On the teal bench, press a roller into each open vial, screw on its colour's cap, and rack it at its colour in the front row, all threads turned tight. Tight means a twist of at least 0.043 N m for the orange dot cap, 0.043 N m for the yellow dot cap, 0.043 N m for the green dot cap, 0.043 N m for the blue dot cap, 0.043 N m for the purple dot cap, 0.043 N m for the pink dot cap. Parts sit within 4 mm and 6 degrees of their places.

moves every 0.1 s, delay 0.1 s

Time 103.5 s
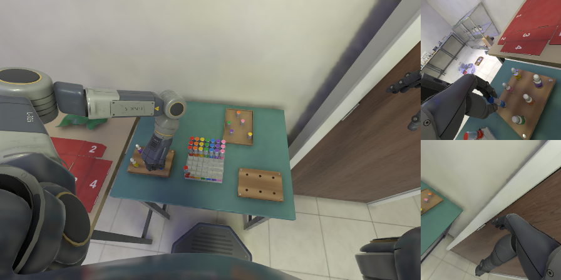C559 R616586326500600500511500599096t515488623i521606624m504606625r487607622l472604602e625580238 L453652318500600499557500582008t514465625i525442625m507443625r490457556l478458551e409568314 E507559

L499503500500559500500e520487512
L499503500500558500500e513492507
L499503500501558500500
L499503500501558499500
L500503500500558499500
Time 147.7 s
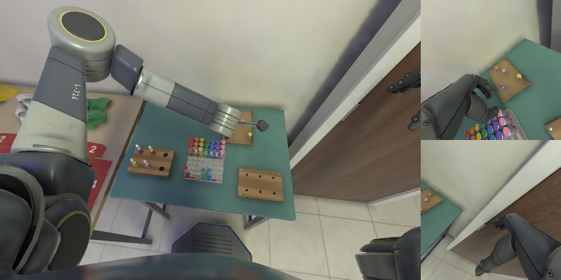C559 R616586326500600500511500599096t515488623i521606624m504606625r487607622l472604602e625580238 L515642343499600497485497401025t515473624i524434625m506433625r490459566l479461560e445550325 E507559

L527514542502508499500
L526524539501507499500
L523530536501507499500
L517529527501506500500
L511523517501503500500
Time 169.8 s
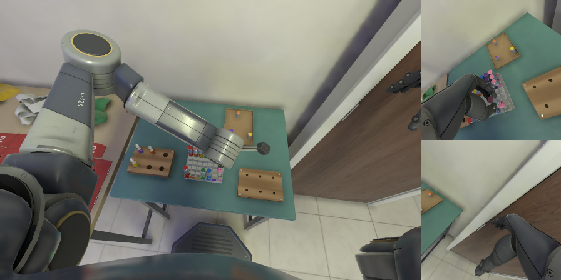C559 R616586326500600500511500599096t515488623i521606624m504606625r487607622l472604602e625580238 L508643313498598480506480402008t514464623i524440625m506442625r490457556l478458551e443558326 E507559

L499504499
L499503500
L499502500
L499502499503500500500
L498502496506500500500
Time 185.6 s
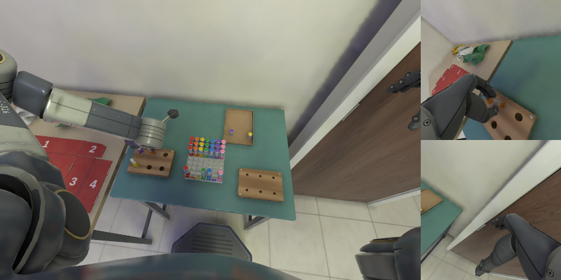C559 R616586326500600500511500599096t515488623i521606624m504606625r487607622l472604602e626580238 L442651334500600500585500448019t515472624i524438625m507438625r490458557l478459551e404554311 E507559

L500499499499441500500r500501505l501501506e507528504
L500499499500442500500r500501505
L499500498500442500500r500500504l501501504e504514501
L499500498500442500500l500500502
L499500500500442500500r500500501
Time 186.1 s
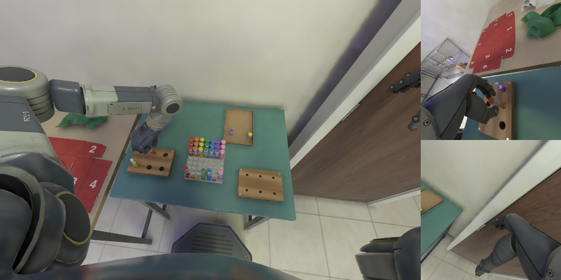C559 R616586326500600500511500599096t515488623i521606624m504606625r487607622l472604602e626580238 L442651333500600500585500553022t515472624i524435625m507435625r490460565l479461558e408567313 E507559

L499501499500442499500r500500501
L499500499500442500500
L499500499500442500500
L499500499501442500500
L499499499501442500500
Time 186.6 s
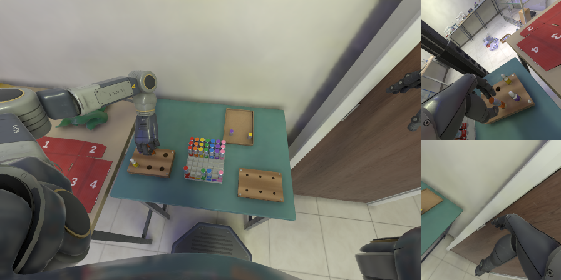C559 R616586326500600500511500599096t515488623i521606624m504606625r487607622l472604602e626581238 L442651333500600499502501600022t515472624i524435625m507435625r490460566l478461559e400575305 E507559

L499499498500442500500
L499500498500442500500
L499500499500442500500
L500499499500442500500t500497500i500503500m500504500
L500500498501441500500t500496500i500504500m500505500
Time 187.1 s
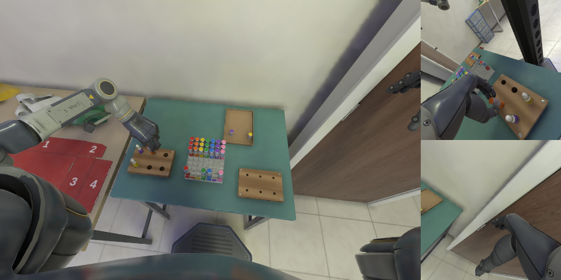C559 R616586326500600500511500599096t515488623i521606624m504606625r487607622l472604602e626580238 L442652334500600500407500537022t515472624i524435625m507435625r490460566l478461559e385581282 E507559

L500500498501444500500t500496500i500504500m500505500e485499450
L501499499500464499500t500496500i500504500m500506500
L500498499501487499500t500496500i500504500m500506500
L496501497504500496500t500501500i500505500m500503500
L492503493508506491500t500497499i500501500m500502499
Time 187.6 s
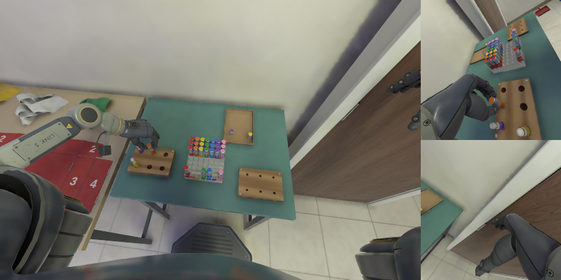C559 R616586326500600500511500599096t515488623i521606624m504606625r487607622l472604602e626580239 L442651334501600500407501462013t515468624i524439625m507441626r490460566l478461559e379581263 E507559

L490503494508521490500t501489496i499503498m499505497r500500498l501500499
L490503497506539491500t502481494i498506497m499508496r500500497l501500497
L492503502503549492500t502481493i498510496m499510495
L493502506501553494500t502484494m500512494r500500497l501500497
L495502508500554497500t501486495i498513495r500500497
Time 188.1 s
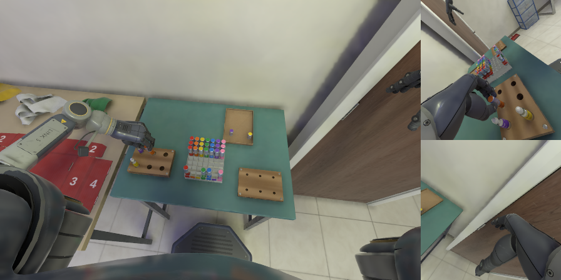C559 R616586326500600500511500599096t515488623i521606624m504606625r487607622l472604602e626580239 L439652333520598505402519511008t515463623i524439625m506441626r490460563l479461557e382588267 E507559

L497501510500554499500t500488496l501499498
L498501510500554501500i497516494r500500497l500500498
L500501509501554501500
L502501507500554501500i496514495r500499497l500500498
L504501506500555502500e551475545
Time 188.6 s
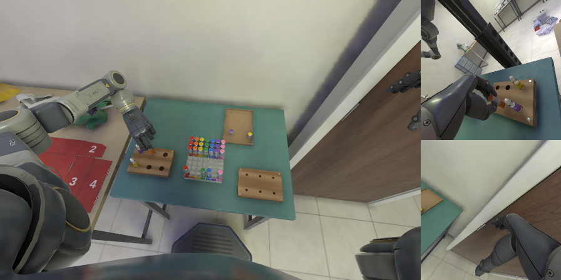C559 R616586326500600500511500599096t515488623i521606624m504606625r487607622l472604602e625580238 L439652336519597484458522588007t516462623i525439625m507441626r490460559l479461554e400582303 E507559

L506500504501555502500e546473536
L508500502501554501500t501485495i498512496r500499498l500499499e539480525
L509500501500554500500
L509500501500555499500
L509500500500555498500t499488496i497515495r499499499l500499499
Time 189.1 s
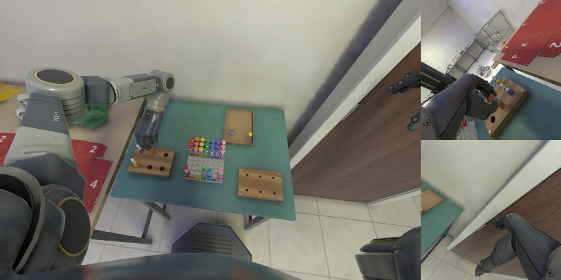C559 R616586326500600500511500599096t515488623i521606624m504606625r487607622l472604602e626581238 L442653337496597476552522583008t517462623i525438626m507442625r490459557l478459552e421571320 E507559

L509500498500554498500
L508500497500554498500
L507500496499555498500e505482503
L506500496499555498500e499483501
L504500495500555498500t496487495m499509495r500499500e497481499
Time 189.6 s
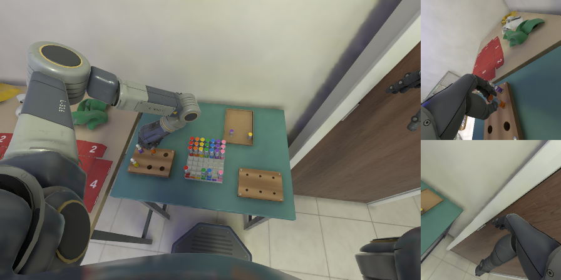C559 R616586326500600500511500599096t515488623i521606624m504606625r487607622l472604602e626580239 L445652335480597487598520500007t518463623i525438626m507443625r490458556l478458551e426561323 E507559

L502500494499555498500m499506497e486485495
L501499493498554498500t496485494i497517494m500503499e481484492
L498498494498538493500e471482486
L494497496497517486500i496519493m500500501e461481478
L491496499497505485500t501488496i495520493m500499501e456485473
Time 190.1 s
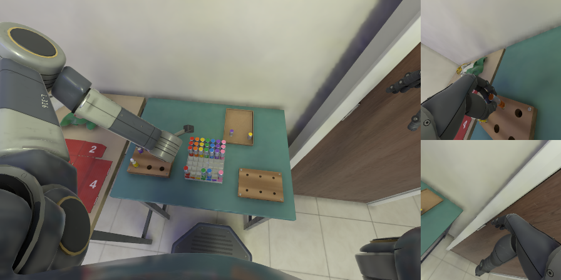C559 R616586326500600500511500599096t515488623i521606624m504606625r487607622l472604602e626580238 L445652333481598504561515422002t514461623i526437626m506450622r490457556l478458551e417552318 E507559

L491496500497501486500t502489496i496518493e459491471
L493497500498500491500t503495499i499507498m500499500e471497478
Lt502499500i501498501m500500499
Lt502501500i500496501m500498500
Lt502502500i500496500m500497500
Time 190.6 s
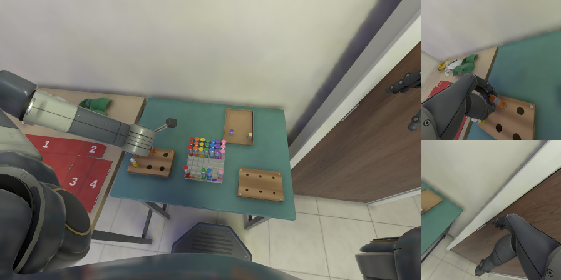C559 R616586326500600500511500599096t515488623i521606624m504606625r487607622l472604602e626580238 L442651334501600500559500419003t511462623i526438626m506450622r490457556l478458551e401548307 E507559

Lt501503499i500496499m500496500
Lt501508501i499495499m501488502r500501502l500501501
Lt502507501i499498499m501488502r500501504l501502505
Lt502506501i498500499m500490502r500503505l500501504
Li499502500r500501506l500501503
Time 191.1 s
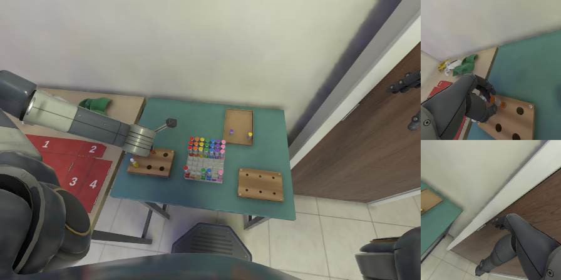C559 R616586326500600500511500599096t515488623i521606624m504606625r487607622l472604602e626580238 L442651334500600500559500419019t513469623i525431626m506439624r490458558l478460552e400548307 E507559

Lt501502501m500498501l500500502
Lr500499503
Lr500500502l501500502
Lr500500502
Ll500500502
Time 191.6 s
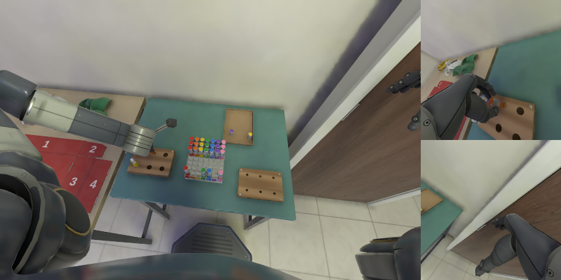C559 R616586326500600500511500599096t515488623i521606624m504606625r487607622l472604602e626580238 L442651334500600500559500419024t515472625i524433626m506434625r490459564l478460556e400548307 E507559

Lr500501501l500500502
hold
hold
L500500500
hold
hold
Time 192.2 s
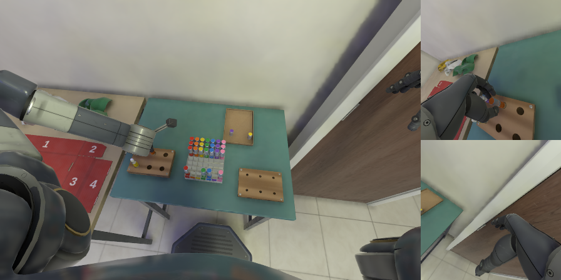C559 R616586326500600500511500599096t515488623i521606624m504606625r487607622l472604602e626580238 L442651334500600500559500419024t515472625i524433626m506434625r490460566l478460559e400548307 E507559

L499500499
Le496506497
Le488512492
Lt500498500i500502500m500501500e485517489
L499501499t500494500i500506500m500505500e489517491
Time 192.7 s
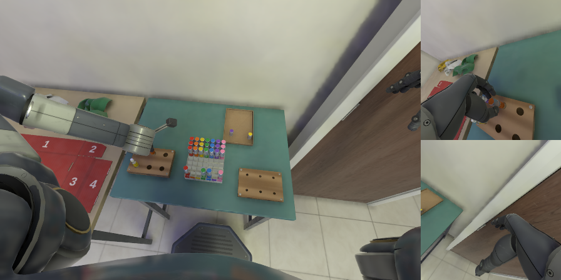C559 R616586326500600500511500599096t515488623i521606624m504606625r487607622l472604602e626580238 L442651334500600500559500419024t515472625i524433626m506434625r490460566l478460559e398550305 E507559

L499503499e493514494
L500503499t500494500i500506500m500505500e497510497
L500502499t500495500i500506500m500505500e499505499
L500501499t500499500i500506500m500505500
L499502499t501494498i499503499m500502499
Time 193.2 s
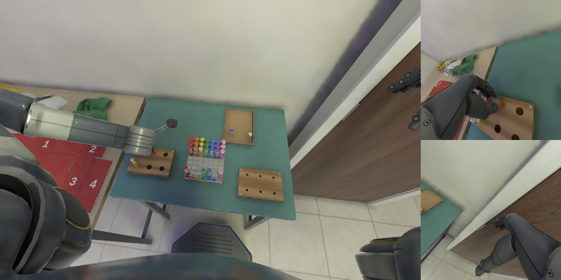C559 R616586326500600500511500599096t515488623i521606624m504606625r487607622l472604602e626580238 L442652334500600500559500419011t515467625i524441626m507440626r490460566l478460559e395556302 E507559

L499501499t502485494i498505497m499504497r500499498l501500498
Lt503477491i498507496m499506496r500500497
L500494499t502479492i498509496m499508496r500500497l501500497
L500484499t502482493i498511496m500509496r500500497
L500472499r500500497l500500498
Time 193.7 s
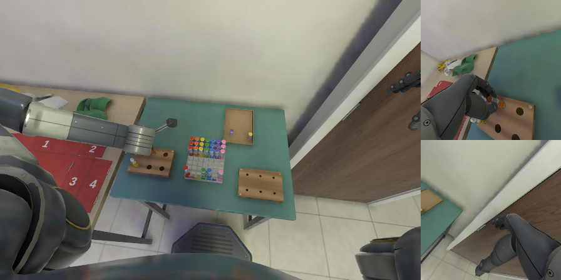C559 R616586326500600500511500599096t515488623i521606624m504606625r487607622l472604602e626580238 L442651334500600500559500419008t516464624i524441625m506440625r490460563l479460557e395556302 E507559

L501461498500501501500t501482494r500500497l500500498
L509458496499505501500r500500497l500499498
L520461494497511500500e498481493
L529472492496515500500t501482493r500499497l500499498e500496499
L533487491495517500500e507501509
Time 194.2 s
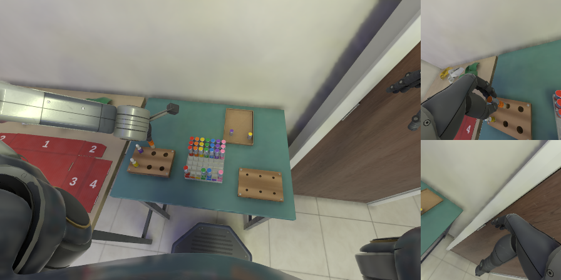C559 R616586326500600500511500599096t515488623i521606624m504606625r487607622l472604602e626580238 L448631332500600497550498413009t515464624i524441625m506440625r490460559l479459554e394543299 E507559

L535496490495518499500
L536499490495518498500r500499499l500499498
L536500489494518498500
L536500490494518498500
L536500490495518498500r499499499
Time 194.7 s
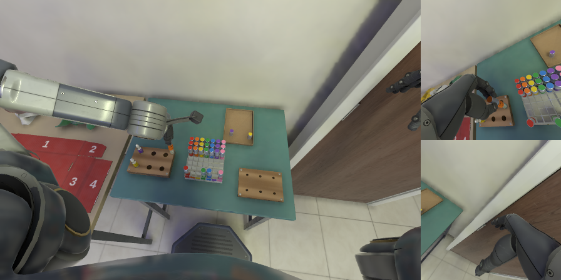C559 R616586326500600500511500599096t515488623i521606624m504606625r487607622l472604602e626580238 L468629327499599487518488402008t515464624i524441625m506440625r490458557l478458551e400543306 E507559

L536500490495518498500
L531499491495516497500
L523499493496512497500
L513500495498507498500
L505500497
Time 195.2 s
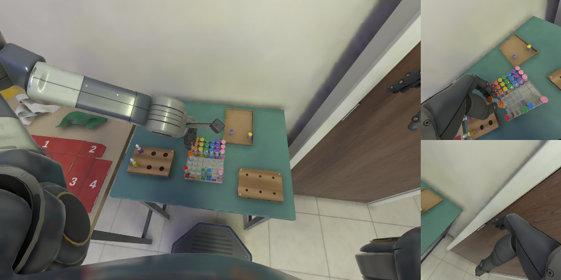C559 R616586326500600500511500599096t515488623i521606624m504606625r487607622l472604602e625580238 L483629323498598480491480402008t515464624i524441625m506440625r490458556l478458551e409544312 E507559

hold
hold
hold
L499501499
L498511497
L497521495
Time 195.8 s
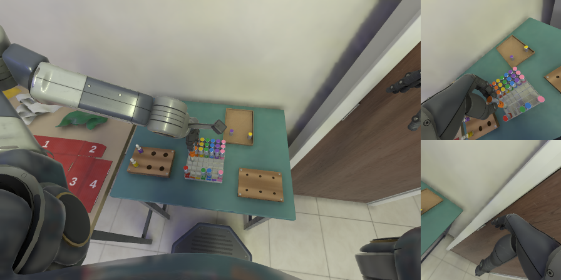C559 R616586326500600500511500599096t515488623i521606624m504606625r487607622l472604602e626580238 L485630322498598479489479403008t515464624i524441625m506440625r490458556l478458551e410544313 E507559

L497525491
L498523487
L498517486
L498511488
L498507492
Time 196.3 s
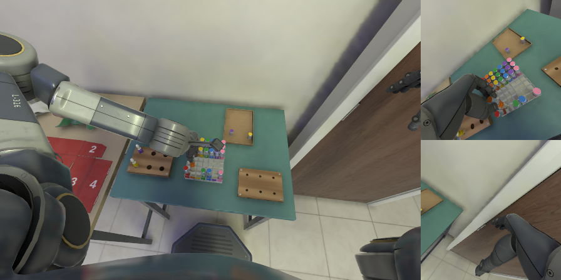C559 R616586326500600500511500599096t515488623i521606624m504606625r487607622l472604602e626580238 L484642317498598479489479403008t515464624i524441625m506440625r490458556l478458551e411553316 E507559

L498505494
L498504497
L499504499
L499503500
L499502500
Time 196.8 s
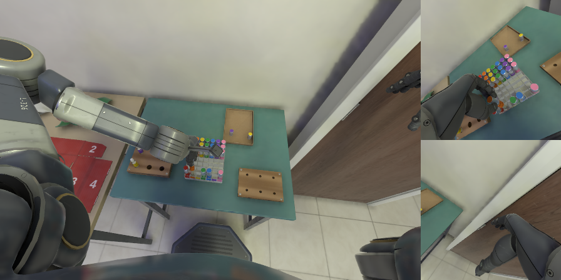C559 R616586326500600500511500599096t515488623i521606624m504606625r487607622l472604602e626580238 L484644316498598479489479403008t515464624i524441625m506440625r490458556l478458551e412556316 E507559

L499502499503500500500
L499502496506500500500
Re500500501 L498503492509500499500e503515502
L498503491510500499500e504518502
L499502494507500499500t500483494r500499500
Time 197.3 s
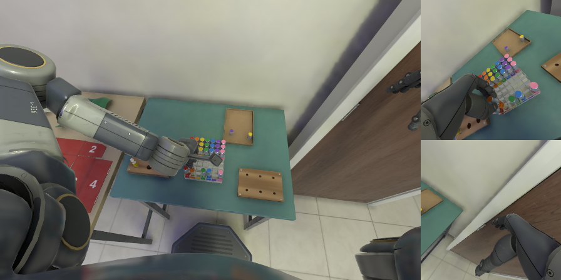C559 R616586326500600500511500599096t515488623i521606624m504606625r487607622l472604602e625580238 L483646314499599489489489401008t515464624i524441625m506440625r490458556l478458551e413559317 E507559

L499500497
hold
hold
L499506496501500500500
L499512492502500500500
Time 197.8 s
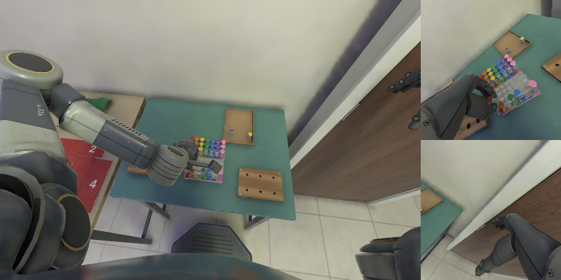C559 R616586326500600500511500599096t515488623i521606624m504606625r487607622l472604602e626580238 L483646313499600493489493401009t514464624i524441625m506440625r490457556l478458551e414562317 E507559

L499514492
L498513494
L498510496
L499506497t501486495i499507497m500507497
Lt501495498i500502499m500502499
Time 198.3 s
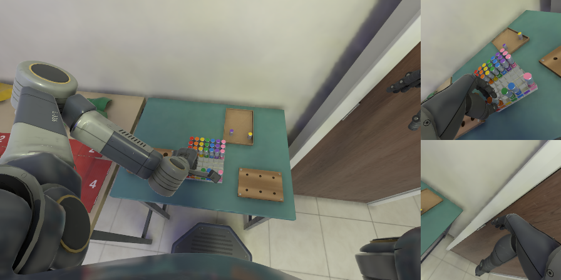C559 R616586326500600500511500599096t515488623i521606624m504606625r487607622l472604602e626580238 L483653311499600495489495401009t514465624i524442625m506440625r490457556l478458551e416568318 E507559

Lt500501500i500499500m500499500
L499500499t500502500i500498500m500498500
L499499499t500503500i499497500m500497500
Lt500504500i500496500m500496500
Lt500505500i500495500m500495500r500502503l500502504
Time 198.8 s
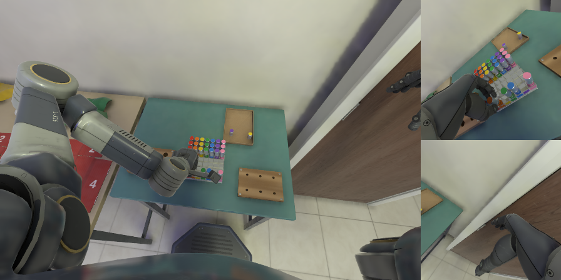C559 R616586326500600500511500599096t515488623i521606624m504606625r487607622l472604602e626580238 L483653310499600495489495401015t514468624i524439625m506437625r490457556l478458551e416569318 E507559

Lt501503500i500497500m500498500r500503504l500501503
Lr500502506l501502506
L499498499l501500503
L499491499l500500503
L500483500t500501500r500500502l500500502
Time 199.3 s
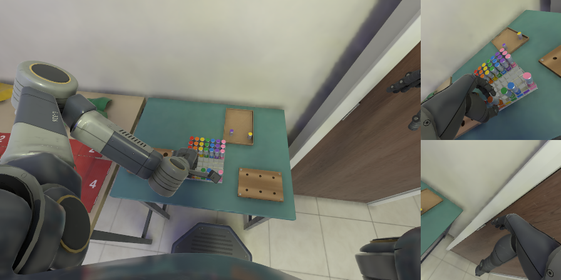C559 R616586326500600500511500599096t515488623i521606624m504606625r487607622l472604602e626580238 L483652310499600495489494401022t515471624i524435625m506435625r490460562l478460556e416568318 E507559

L504476503501501499500r500500502
L511474508501502499500t500502500i500498500m500499500r500500502
L523482517500504500500r500500502l501500501
L535493526501506500500e521496509
L541498531501507499500
